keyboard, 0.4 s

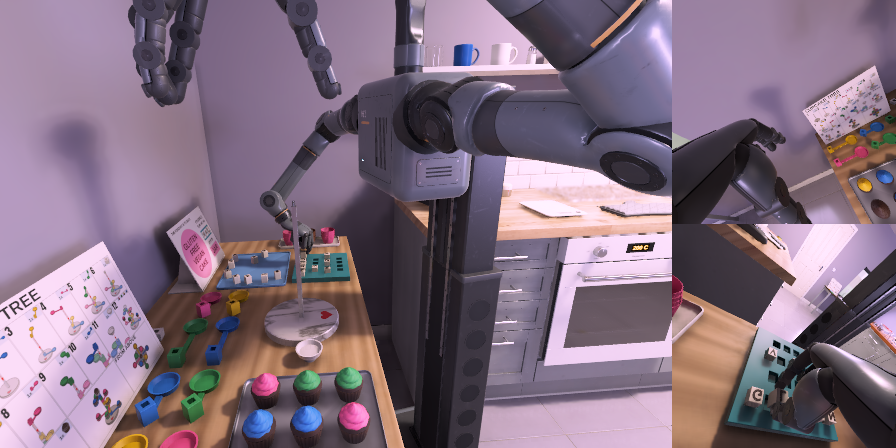R -137 493 1180, 1 100 -1, 96 -1 -29, 6, tips 17 29 123, 25 60 125, 6 45 63, -14 43 57. L -63 -22 281, 0 100 0, 97 0 23, 96, tips 17 13 122, 29 -106 123, 6 -107 125, -18 -107 121. Base. Camera 549, -1 31 95, 100 3 0

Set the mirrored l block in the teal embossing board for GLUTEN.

R> d1 f2 x6
